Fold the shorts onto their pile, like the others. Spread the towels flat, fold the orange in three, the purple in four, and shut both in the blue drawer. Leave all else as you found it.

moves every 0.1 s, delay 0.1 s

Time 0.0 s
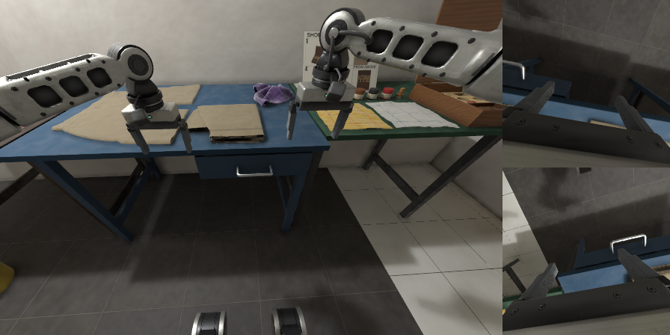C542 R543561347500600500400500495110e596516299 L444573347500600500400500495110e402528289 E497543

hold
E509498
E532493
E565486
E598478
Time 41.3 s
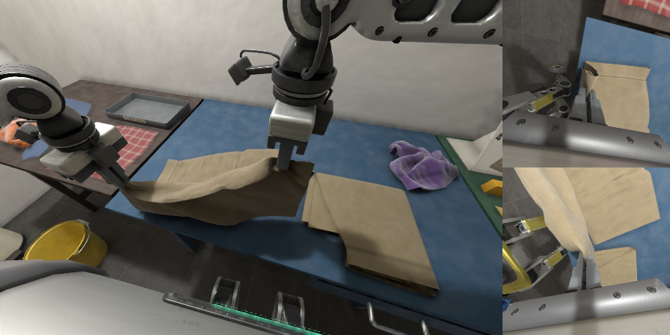C550 R518559302500600500529500596004e588505287 L427583307500600500529500596006e376528256 E512550

L498499493 B506500500
L499500495 B505500500
L499500496 B504500500
hold
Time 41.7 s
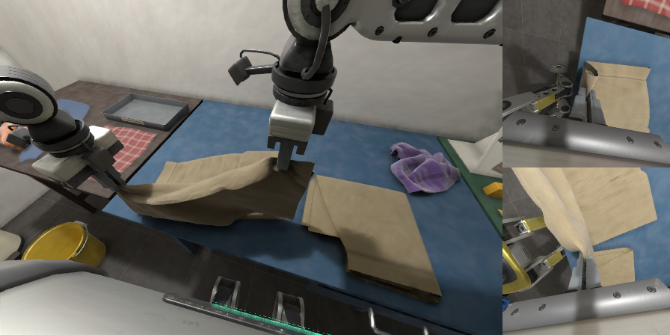C549 R518559302500600500529500596004e588505287 L426583305500600500529500596006e375528254 E512550

hold
hold
hold
hold
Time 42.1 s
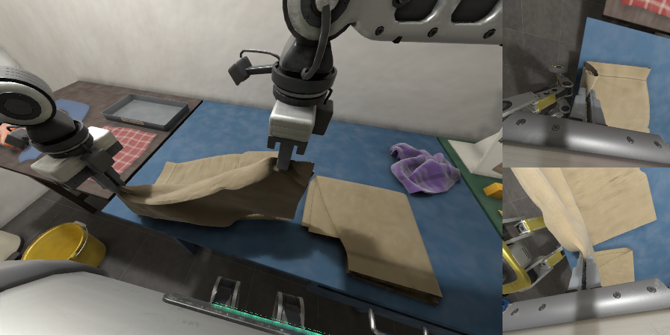C549 R518559302500600500529500596004e588505287 L426583305500600500529500596006e375528254 E512550

hold
hold
E503502
E516510
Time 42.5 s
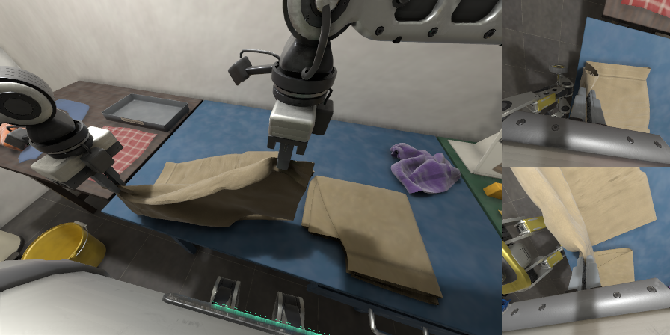C550 R518559302500600500529500596004e588505287 L426583305500600500529500596006e375528254 E512550

E531520
E535522
hold
hold
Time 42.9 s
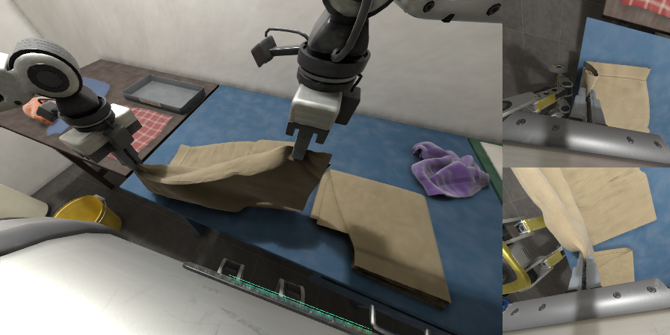C554 R526557301500600500541500591004e594504277 L436582315500600500541500591006e379526270 E519554

hold
hold
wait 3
L501500500
R501500499 L502500501 B500500503
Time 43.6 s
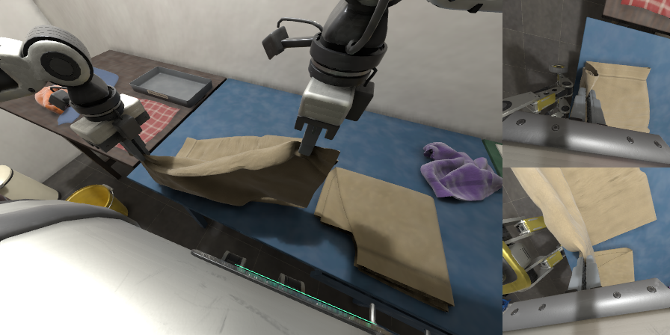C555 R527557301500600500542500591004e595503276 L437581316500600500542500591006e379526273 E520555

R502500499500501500500 L502500502500501500500 B500500507
R503500499 L502500502 B500500511
R504500499500501500500 L504500503500502500500 B500500514
R505500498500502500500 L506500504500502500500 B500500517
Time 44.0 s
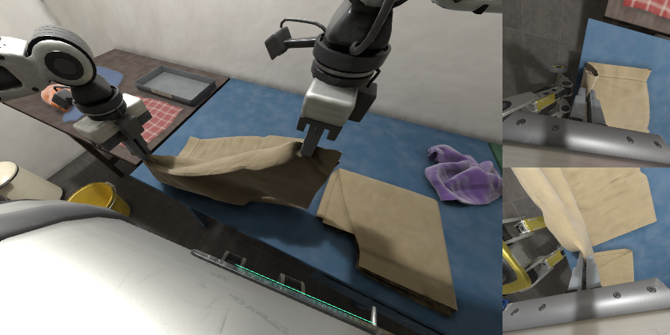C555 R528557300500600500543500590004e596504275 L438582317500600500544500590006e380526274 E520555

R507500498500503500500 L508500505500502500500 B500500519
R508499497500503500500 L510500506500503500500 B500500520
R509499496500503500500 L511499507500504500500 B500500521
R510500496500504500500 L512499507500504500500 B500500522
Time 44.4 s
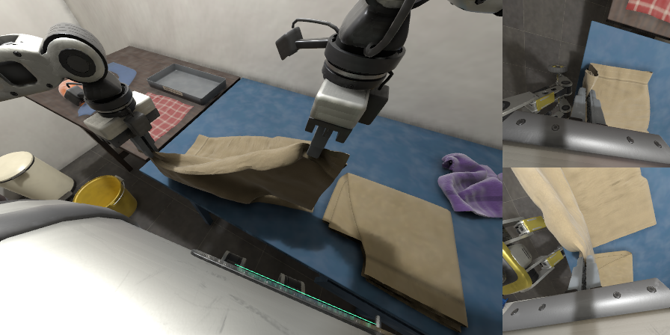C555 R531557299500600500547500588004e599504273 L442582319500600500547500588006e382527279 E520555

R510500496500504499500 L513500507500503500500 B500500521
R510500495500504499500 L513500507500503500500 B500500519
R510500495500504500500 L513500507500504500500 B500500517
R509500495500503500500 L512500507500504500500 B500500515
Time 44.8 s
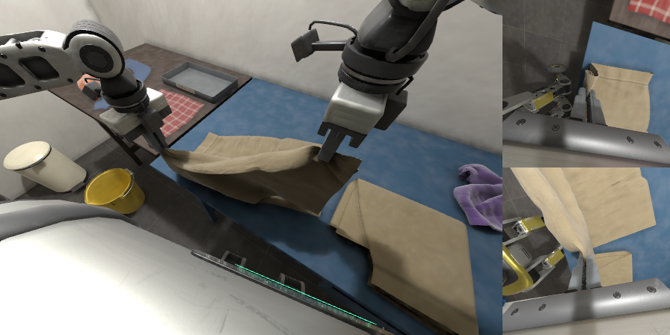C555 R536557297500600500553500585004e603504270 L448581322500600499552500585006e385528287 E520555

R508500496500503500500 L511500506500503500500 B500500512
R507499497500503500500 L509500505500503500500 B500500508
R506499497500502500500 L508500504
R505500497500502500500 L507500503500502501500
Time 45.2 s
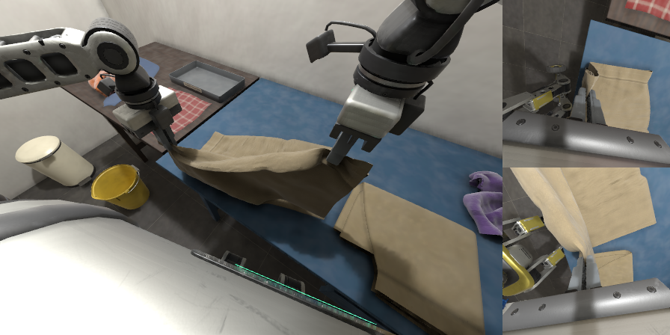C555 R539557295500600500556500583004e606504267 L452582325500600499556500583006e388529292 E520555

R504500498 L505500502
R502500499 L503499501500501500500
hold
hold
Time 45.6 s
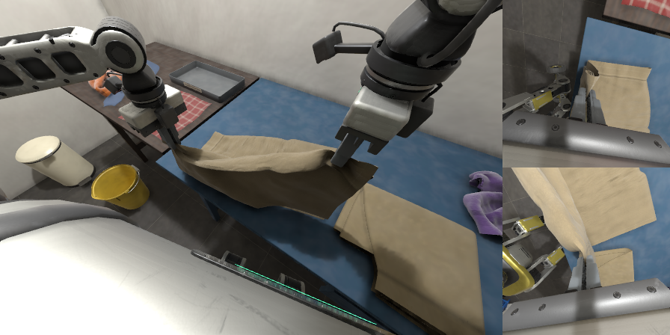C555 R540557295500600500557500582004e607504267 L454581325500600499557501582006e389529294 E520555

L500500500
hold
hold
hold
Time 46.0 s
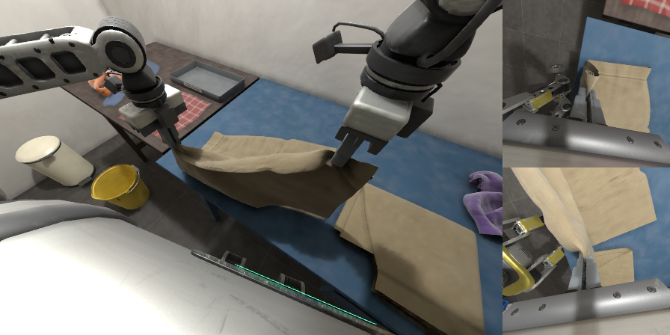C555 R540557295500600500557500582004e606504267 L454581325500600499557500582006e389529294 E520555

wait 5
R502501503 L501500502
R504502507500499500500 L503500504499499501500
R507503511 L505500507
R509505514499498500500 L506500509498498501500
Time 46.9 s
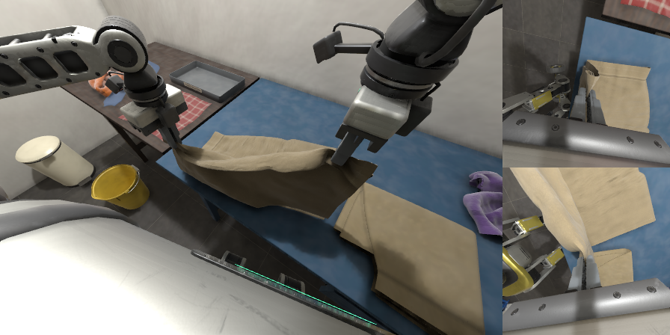C555 R541558297500600500556500583004e607505267 L455581327499600499557502582006e390530297 E520555

R510506517499498501500 L507501510498498502500
R511508520499498501500 L508501511498497502500
R511509520499498501500 L508502512498497502500
R511509520499498500500 L508502512497498502500
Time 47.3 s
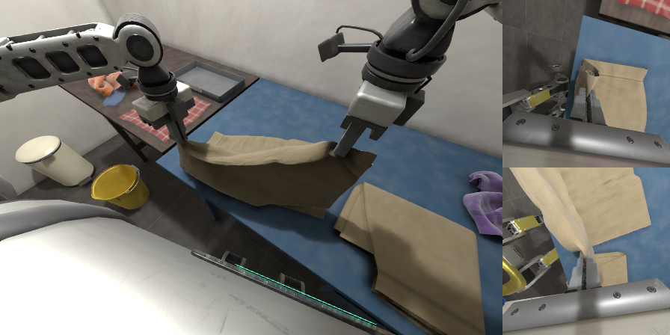C555 R545560303499600498554502584004e608508267 L457582330497600496554505584006e394530301 E520555

R510509519500498500500 L508503511497498503500
R510510519499498501500 L508503510497498503500
R510511518499498501500 L507503510498498502500
R510511518499498500500 L507503510498498502500
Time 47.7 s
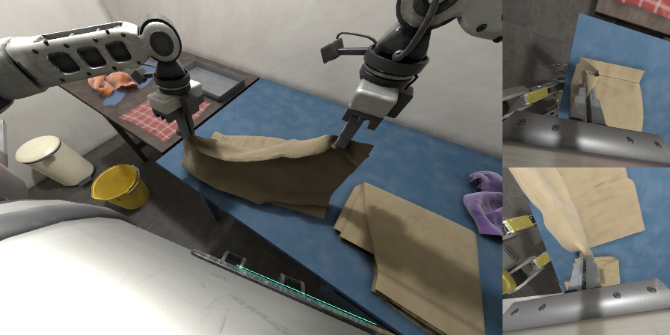C555 R550565313497600496551505586004e607513269 L461583336494599491551511585006e401532309 E520555

R509511518499498500500 L506504510497498502500
R509512517499499501500 L506505510497499502500
R509513517499499501500 L506505509497499502500
R508514517499499501500 L506506508496499502500
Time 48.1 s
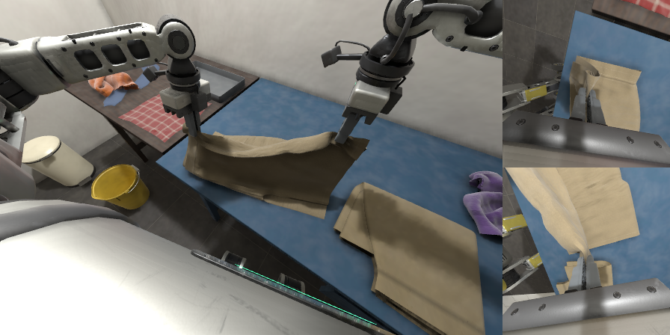C555 R553569319497600495549506587004e606515271 L464585340492599487549515586005e405533312 E520555

R508515517499499501500 L506507509496499502500
R508516517499499501500 L505508509496499502500
R508516516499499500500 L505508509496498502500
R507517515499499500500 L505509508496499502500
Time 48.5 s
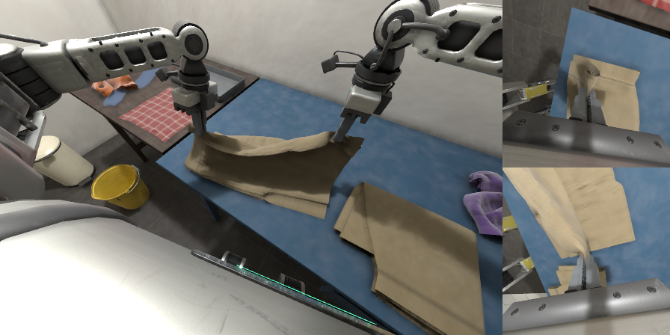C555 R557577328495600492548509587004e603521275 L466588344489597481547523586005e412535317 E520555

R507518515499499501500 L505510508496499502500
R507519515498499501500 L505511508496499502500
R507519515498498501500 L505511508496499502500
R506519514 L504511507496499502500
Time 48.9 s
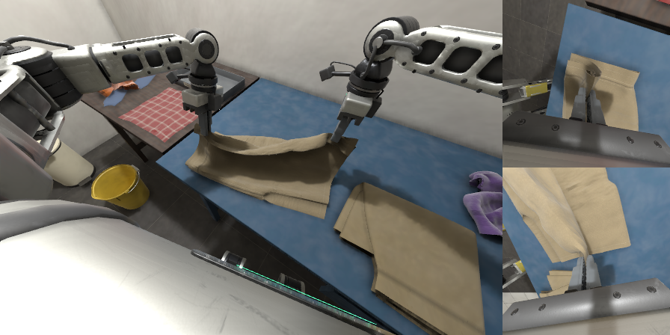C555 R560584333494599490547512588004e600524277 L468592347487596475545528585005e416537320 E520555

R506518513499499500500 L504511507496499502500
R506518512498499500500 L504511507496499502500
R506519511498499501500 L504512507495499502500
R506520511499499501500 L504512506495499502500
